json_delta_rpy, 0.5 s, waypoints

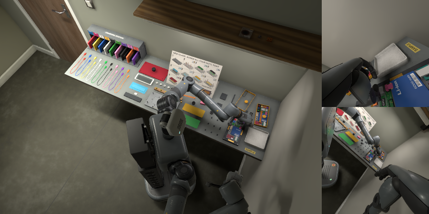R 276 -317 1179, -4 -24 -97, 65 73 -21, 96, tips 17 -13 122, 29 106 123, 6 107 125, -18 107 121. L 602 88 845, 16 3 -99, -89 43 -13, 6, tips 17 -31 108, 25 -62 109, 6 -44 75, -13 -40 67. Base. Camera 14 -427 2304, 2 48 -88, 98 -20 -8

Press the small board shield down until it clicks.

{"right": {"position": {"x": -0.4, "y": 0.0, "z": 0.1}, "thumb": {"thumb_x": 0.0, "thumb_y": 0.1, "thumb_z": 0.0}, "index": {"index_x": 0.0, "index_y": -0.1, "index_z": 0.0}, "ring": {"ring_x": 0.0, "ring_y": -0.1, "ring_z": 0.0}}, "left": {"position": {"x": 2.3, "y": -0.7, "z": -9.0}, "rotation": {"roll": -4.9, "pitch": 1.8, "yaw": -0.6}, "thumb": {"thumb_x": -0.1, "thumb_y": 0.6, "thumb_z": -0.1}, "index": {"index_x": -0.2, "index_y": -0.4, "index_z": -0.1}, "middle": {"middle_x": 0.0, "middle_y": 0.0, "middle_z": 0.1}, "ring": {"ring_x": 0.0, "ring_y": 0.0, "ring_z": 0.1}}}
